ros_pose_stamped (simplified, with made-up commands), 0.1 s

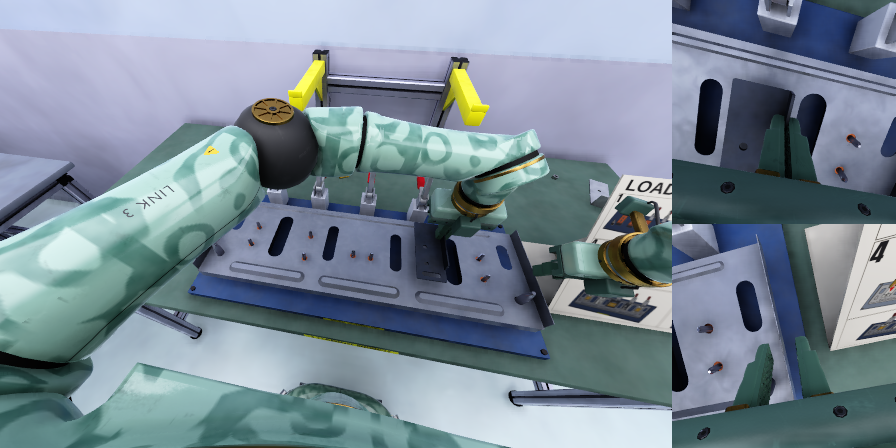R 420 -353 121, 34 -1 -94, 0 -100 1, 24. L 476 -163 123, 17 -1 -98, 0 -100 1, 2. Base. Head 10 52. Camera 162 13 512, 61 11 -79, 17 -98 0
right_pose: {position: {x: 0.4201, y: -0.3534, z: 0.1211}, orientation: {x: 0.985, y: -0.001, z: 0.174, w: 0.004}}
right_gripper: {position: 0.0238}
left_pose: {position: {x: 0.4759, y: -0.1630, z: 0.1234}, orientation: {x: 0.996, y: 0.002, z: 0.087, w: 0.004}}
left_gripper: {position: 0.0024}
base: {forward: 0.0000, left: 0.0000, turn_left: 0.000}
head: {pan: 0.175, tilt: 0.907}

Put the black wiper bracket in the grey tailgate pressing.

right_pose: {position: {x: 0.4199, y: -0.3533, z: 0.1211}, orientation: {x: 0.985, y: -0.001, z: 0.174, w: 0.004}}
left_pose: {position: {x: 0.4822, y: -0.1615, z: 0.1189}, orientation: {x: 0.996, y: 0.002, z: 0.085, w: -0.005}}
left_gripper: {position: 0.0000}
base: {forward: 0.0001, left: 0.0000, turn_left: 0.000}
